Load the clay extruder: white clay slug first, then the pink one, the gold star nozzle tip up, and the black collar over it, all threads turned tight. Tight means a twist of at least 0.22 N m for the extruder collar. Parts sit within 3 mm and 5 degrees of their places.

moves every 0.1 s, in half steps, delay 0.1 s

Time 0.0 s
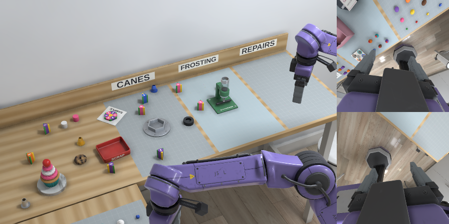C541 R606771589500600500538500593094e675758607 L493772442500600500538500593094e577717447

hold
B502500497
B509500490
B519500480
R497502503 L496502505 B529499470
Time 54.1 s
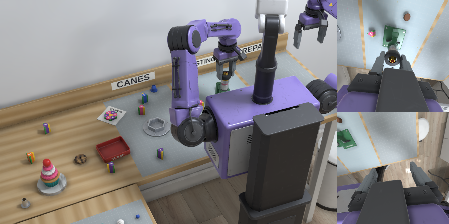C541 R628771664500600500594500533094e688759624 L549807661500600499591500542044e507721596

hold
hold
hold
L500502500500544500500e473510513
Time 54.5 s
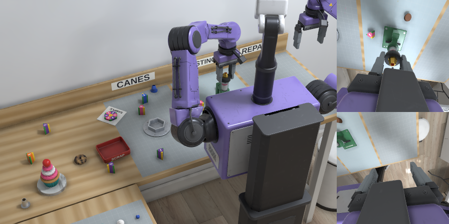C541 R628771664500600500594500533094e688759624 L549809661500600500591500542044e507721596

L500502500500590500500
L500502500500626500500
L500502500500634500500e440538530
L500502500500636500500
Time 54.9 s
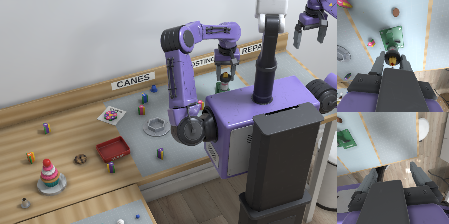C541 R628771664500600500594500533094e688759624 L549809661500600500600500492044e502724599

L500502500500636500500
L500502500500636500500e449548529
L500502500500636500500
L500502500500636500500
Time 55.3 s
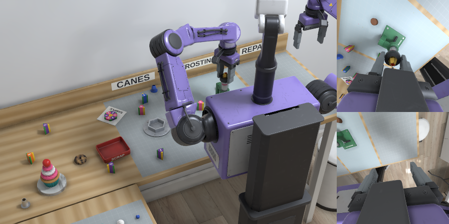C541 R628771664500600500594500533094e688759624 L549809661500600500562500421044e492731604

L500502500500636500500e461556527
L500502500500636500500
L500502500500636500500
L500502500498634499500e473560524
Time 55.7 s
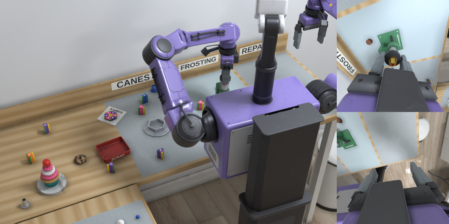C541 R628771664500600500594500533094e688759624 L549809661500600500485500401044e485740609

L500502500500634500500
L500502500500636500500e478564521
L500502500500636500500
L500502500500636500500e486562518
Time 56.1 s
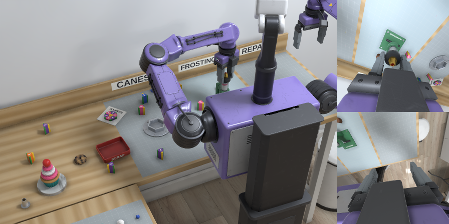C541 R628771664500600500594500533094e688759624 L549809661500600500418500443044e481750612

L500502500498636499500
L500502500500636500500e493562517
L500502500500628500500
L500502500500590500500
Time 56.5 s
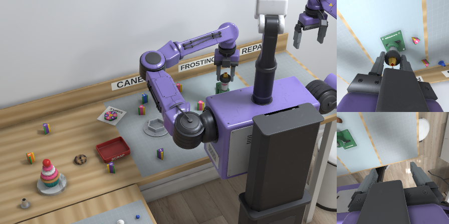C541 R628771664500600500594500533094e688759624 L549809661500600500402500521044e479760615

L500502500500546500500
hold
hold
hold
